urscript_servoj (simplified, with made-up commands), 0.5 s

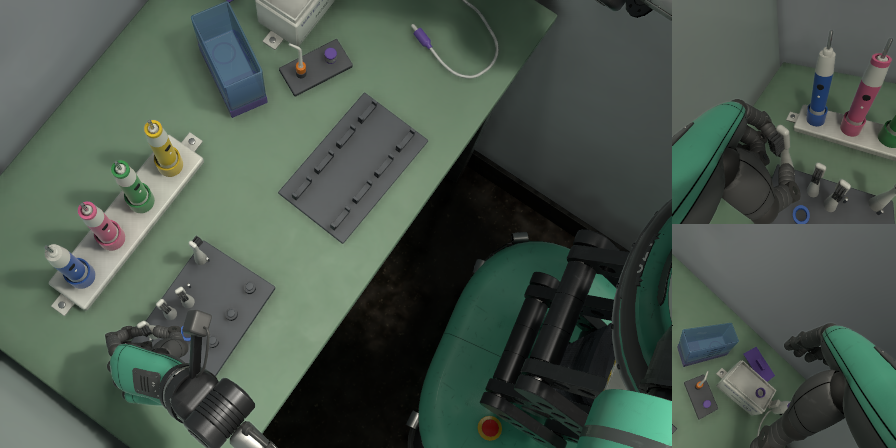R joints 66 27 -21 96 34 -109 22, 574 -223 354, 0 0 -100, 100 0 0, 96, tips 15 -12 123, 21 106 124, 4 106 125, -13 107 122, -28 104 102. L joints 30 43 -21 91 41 -53 58, 621 282 108, 26 -50 -83, -88 -47 0, 2, tips 18 -33 107, 19 -56 109, 7 -44 66, -10 -40 59, -21 -39 53. Torso joints 284. Base. Camera 344 348 1309, 9 -24 -97, -91 -42 2
right: servoj([1.1546, 0.4705, -0.3606, 1.6750, 0.5984, -1.9016, 0.3902])
right: rq_move(0)
right: set_thumb([0.015, -0.012, 0.123])
right: set_index([0.021, 0.106, 0.124])
right: set_middle([0.004, 0.106, 0.125])
right: set_ring([-0.013, 0.107, 0.122])
right: set_little([-0.028, 0.104, 0.102])
left: servoj([0.5262, 0.7507, -0.3683, 1.5960, 0.7104, -0.9242, 1.0111])
left: rq_move(250)
left: set_thumb([0.018, -0.033, 0.107])
left: set_index([0.019, -0.056, 0.109])
left: set_middle([0.007, -0.044, 0.066])
left: set_ring([-0.010, -0.040, 0.059])
left: set_little([-0.021, -0.039, 0.053])
set_torso([0.284])
set_base([0.000, 0.000, 0.0000])

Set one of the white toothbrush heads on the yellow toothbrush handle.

left: servoj([0.7826, 0.5376, -0.4926, 1.6416, 0.3776, -1.2678, 1.3642])
left: rq_move(254)
left: set_thumb([0.018, -0.041, 0.103])
left: set_index([0.021, -0.047, 0.104])
left: set_middle([0.007, -0.045, 0.063])
left: set_ring([-0.010, -0.041, 0.057])
left: set_little([-0.020, -0.040, 0.052])
set_base([0.000, 0.000, -0.0001])
